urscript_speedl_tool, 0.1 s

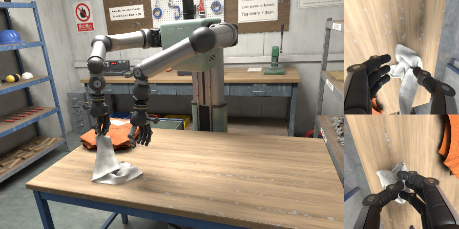R -379 470 1159, -8 99 -12, 36 14 92, 1, tips 0 -4 142, 23 1 143, 0 14 148, -23 1 143. L -189 495 1066, -16 98 -13, -50 -20 -84, 44, tips 0 31 145, 23 -30 147, 0 -30 147, -23 -30 147. Base. Camera 1449, -3 33 94, 100 8 0

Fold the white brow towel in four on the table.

speedl(in_tool([-0.012, 0.011, -0.088, 0.05, 0.02, 0.08]), a=5) # right
rq_move(255) # right
set_thumb([0.000, 0.000, 0.000]) # right
set_index([0.000, 0.000, 0.000]) # right
set_middle([0.000, 0.000, 0.000]) # right
set_ring([0.000, 0.000, 0.000]) # right
speedl(in_tool([-0.037, -0.065, 0.020, -0.13, -0.03, -0.43]), a=5) # left
rq_move(160) # left
set_thumb([0.000, 0.000, 0.000]) # left
set_index([0.000, 0.000, 0.000]) # left
set_middle([0.000, -0.009, 0.000]) # left
set_ring([0.000, 0.000, 0.000]) # left
set_base([0.000, 0.000, 0.00])
